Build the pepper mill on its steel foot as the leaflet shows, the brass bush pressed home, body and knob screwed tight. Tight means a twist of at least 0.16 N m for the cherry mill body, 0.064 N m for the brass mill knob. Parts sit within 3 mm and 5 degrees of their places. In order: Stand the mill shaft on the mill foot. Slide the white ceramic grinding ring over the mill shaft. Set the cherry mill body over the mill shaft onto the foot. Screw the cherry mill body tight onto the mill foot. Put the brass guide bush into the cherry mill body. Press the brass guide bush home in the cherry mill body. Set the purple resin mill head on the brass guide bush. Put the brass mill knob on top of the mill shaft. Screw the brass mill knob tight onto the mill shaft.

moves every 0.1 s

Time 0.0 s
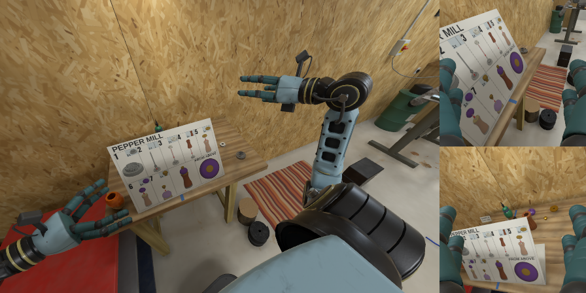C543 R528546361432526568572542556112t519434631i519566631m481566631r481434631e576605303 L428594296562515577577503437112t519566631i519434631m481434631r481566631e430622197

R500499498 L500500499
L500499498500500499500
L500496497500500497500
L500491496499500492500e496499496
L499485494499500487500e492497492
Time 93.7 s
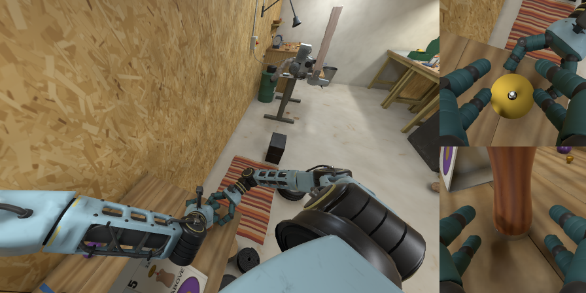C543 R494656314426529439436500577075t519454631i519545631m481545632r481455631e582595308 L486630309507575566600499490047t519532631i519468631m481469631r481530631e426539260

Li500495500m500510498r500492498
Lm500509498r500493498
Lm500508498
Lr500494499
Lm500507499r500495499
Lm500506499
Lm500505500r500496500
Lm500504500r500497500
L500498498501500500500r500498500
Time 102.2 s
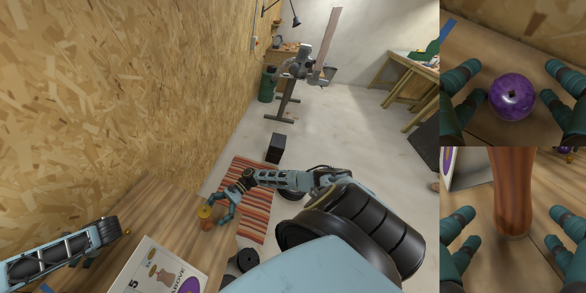C543 R495656314426529439436500577075t519454631i519545631m481545632r481455631e583595308 L379659285430572498497500600063t519540631i519461631m481461631r481540631e391571233

Lt500495500r500495500
Lt500495500i500505500m500505500r500495500
Li500507499m500507499r500493499
Lt500486497i500521495m500522495r500479495
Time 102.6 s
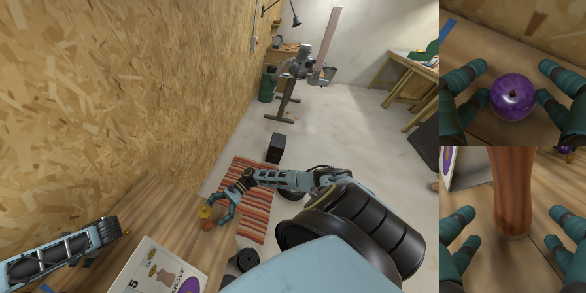C543 R495656314426529439436500577075t519454631i519545631m481545632r481455631e583595308 L379659285430572498497500600050t519533631i519467631m481466631r481534631e391571233

Lt500478494i500533489m500534489r500466489
Lt500501500i500497500m500501500r500498500
Li500487503m500501500
hold
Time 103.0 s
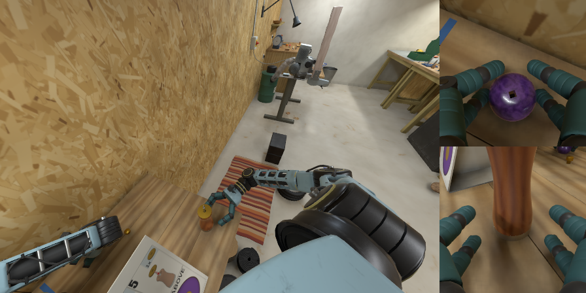C543 R495656314426529439436500577075t519454631i519545631m481545632r481455631e583595308 L379659285430572498497500600031t519526630i519479629m481466631r481533631e391571233

hold
Lt500502501m500503500r500497500
Lm500504500
Lr500496500
Lm500505500
L500493499r500495500
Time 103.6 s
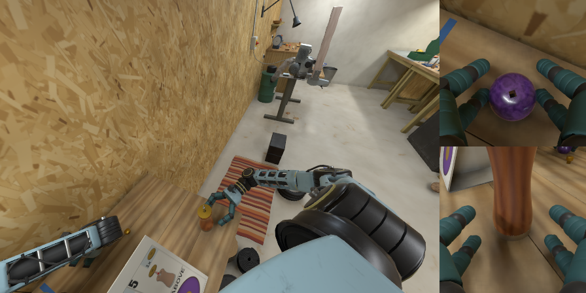C543 R495656314426529439436500577075t519454631i519545631m481545632r481455631e583595308 L379659285430572498497500600047t519532631i519469631m481466631r481533631e391571233

L500482499m500505500
L502473499500497499500
L505470499500490498500m500506499r500494500
L509476499500484497500
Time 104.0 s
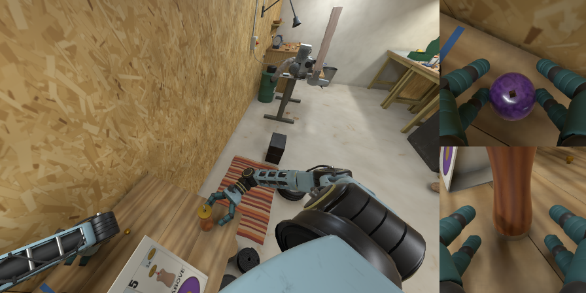C543 R495656314426529439436500577075t519454631i519545631m481545632r481455631e583595308 L380652285431573495493500600047t519532631i519469631m481467632r481533632e390567232

L512484499499479497500m500507499
L515493498499477496500r500493499
L517498497499477496500m500507499
L518501496499477495500
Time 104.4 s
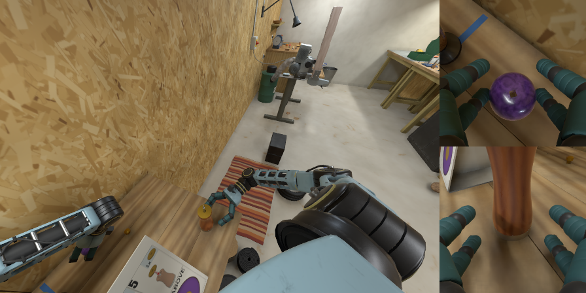C543 R495656314426529439436500577075t519454631i519545631m481545632r481455631e583595308 L385648284438575478468502595047t519532631i519469631m481467631r481533632e392568235

L519502495499476496500r500492499
L519503494500476496500m500508498r500492498
L520505493500476496500
L520505492501476496500r500492498
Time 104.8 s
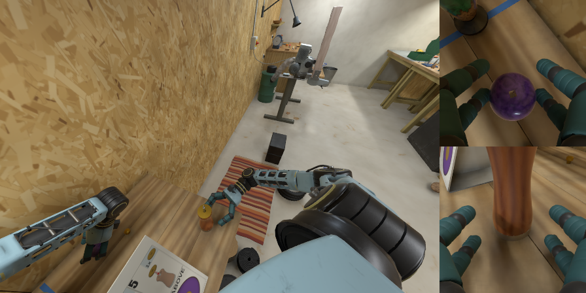C543 R495656314426529439436500577075t519454631i519545631m481545632r481455631e583595308 L391649282450578462443504582047t519532631i519469631m481467631r481533631e396572238

L520506492501476497500m500509499
L520505491501476498500m500509499r500491499
L521506489501477498500
L521505489501477498500e504508502
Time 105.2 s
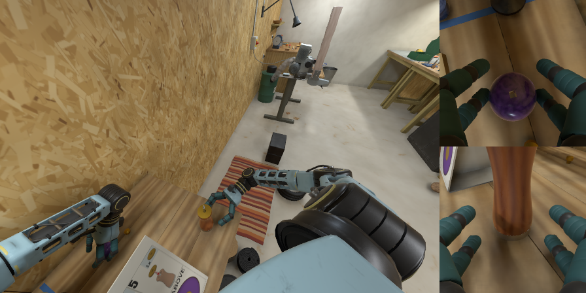C543 R495656314426529439436500577075t519454631i519545631m481545632r481455631e583595308 L399652279465580450422505563047t519532631i519469631m481467631r481533631e398576239

L522505488500476498500m500510499r500490498e503506500
L522504489500476499500
L522503489500476500500
L523502490500476500500
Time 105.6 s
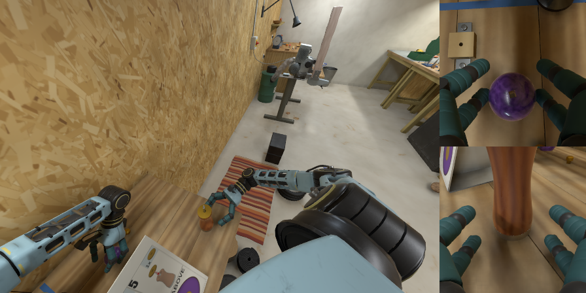C543 R495657314426529439436500577075t519454631i519545631m481545632r481455631e583595308 L407653275481580443408506539047t519532631i519469631m481467631r481532631e398578239

L523500491499476500500m500511498
L523499493499476500500r500490499
L522498495499476500500
L522496498499476500500m500512498
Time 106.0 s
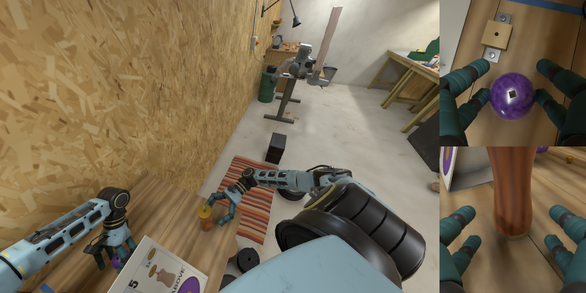C543 R495657314426529439436500577075t519454631i519545631m481545632r481455631e583595308 L415653273498580439401506511047t519532631i519469631m481467631r481533631e399581237

L522494502499476500500r500489498
L522491507499476500500
L522488512499476500500m500512498r500488498
L522485517500476500500
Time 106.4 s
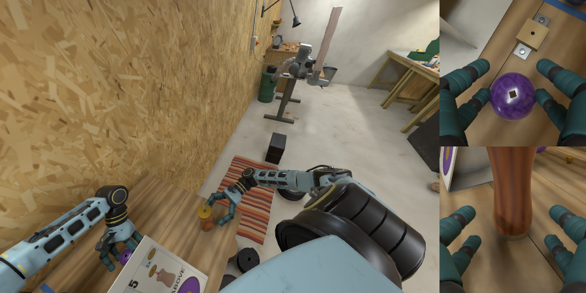C543 R495657314426529439436500577075t519454631i519545631m481545632r481455631e583595308 L423651275515579440402505483047t519532631i519469631m481467631r481533631e399582237

L522482522500476500500
L524478526499476500500m500513498r500488498e508494513
L527475530499476500500
L530472532499476500500r500487498
